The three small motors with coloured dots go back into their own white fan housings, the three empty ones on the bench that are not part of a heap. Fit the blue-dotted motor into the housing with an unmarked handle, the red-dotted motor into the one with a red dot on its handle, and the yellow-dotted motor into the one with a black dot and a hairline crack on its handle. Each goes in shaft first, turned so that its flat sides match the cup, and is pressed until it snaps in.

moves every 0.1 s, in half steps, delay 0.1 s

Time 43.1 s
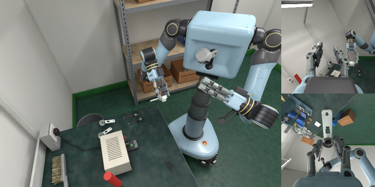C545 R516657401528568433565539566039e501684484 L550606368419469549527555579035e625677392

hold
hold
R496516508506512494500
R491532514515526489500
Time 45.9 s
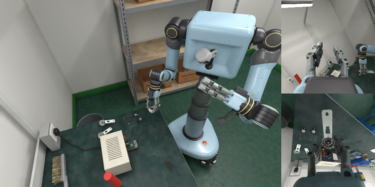C545 R501708424481594473574496433039e544695500 L550606368419469549527555579035e625677392

R489538519506536500500
R489538519506536502500
R491540518506532502500
R493542514504524502500
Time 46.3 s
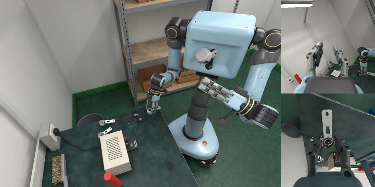C545 R498715427475595483555499417039e548695500 L550606368419469549527555579035e625677392

R496544508502514502500
R498542504500506502500
R500532502
R500520500
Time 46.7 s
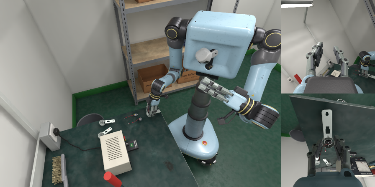C545 R497726429471595488544502410039e551695503 L550606368419469549527555579035e625677392

R500510500500500500500
hold
hold
hold
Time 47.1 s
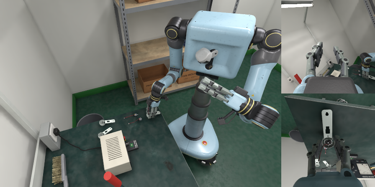C545 R497728429471595488544502410039e551695503 L550606368419469549527555579035e625677392

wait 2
R500502500
R500504500
R500506502
R500504502
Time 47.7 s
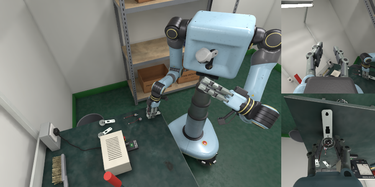C545 R497729429471595488544502410039e551695504 L550606368419469549527555579035e625677392

R500504500
R500504500
R500504500
R500504500
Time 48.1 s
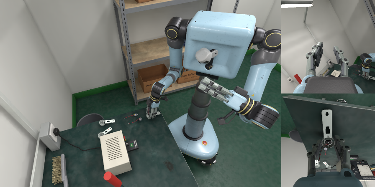C545 R497730429471595488544502410039e551695504 L550606368419469549527555579035e625677392

R500500500
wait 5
R500500500500500500517
R502500500
hold
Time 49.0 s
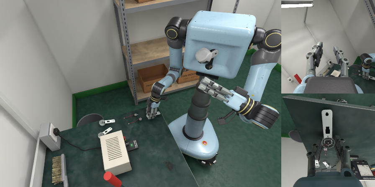C545 R497730429471595488544502410044e551695504 L550606368419469549527555579035e625677392

hold
hold
R500494502
R502484502
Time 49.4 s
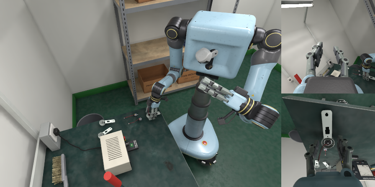C545 R497730429471595488544502410056e551695504 L550606368419469549527555579035e625677392

R504470502
R506454502
R506446502
R502444500500498500500
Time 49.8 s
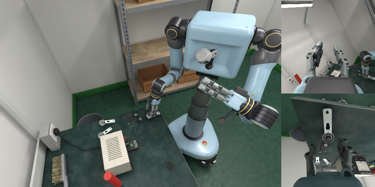C545 R498721430471595488544502410056e552695501 L550606368419469549527555579035e625677392

R484454493502492500500
R459468484504482500500
R433484472506476500500
R416492465506472500500
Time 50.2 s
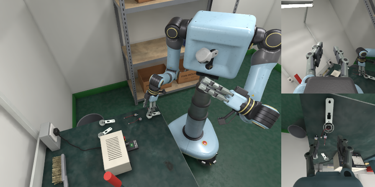C545 R490713426472595487555504416056e536695498 L550606368419469549527555579035e625677392

R408496463506472500500
R406496463504474500500
R406496461504476500500
R406498461504478500500
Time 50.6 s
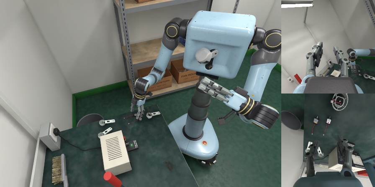C545 R472713419475596486568507427056e516691495 L550606368419469549527555579035e625677392

R406498461502482500500
R408496461500486498500
R408496461498490498500
R406498461498492498500
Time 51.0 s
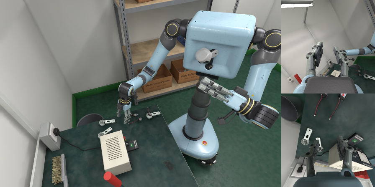C545 R449712409479597485577507437056e497682485 L550606368419469549527555579035e625677392

R406498461496494498500
R406496461494496498500
R416502463494500496500
R428512468494502498500
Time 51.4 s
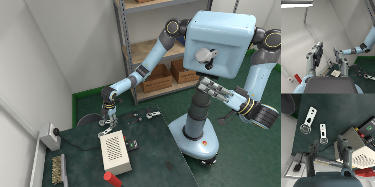C545 R429712401483597482579503439056e488671473 L550606368419469549527555579035e625677392

R449518475494500500500
R475520485
R490514493
R498508498
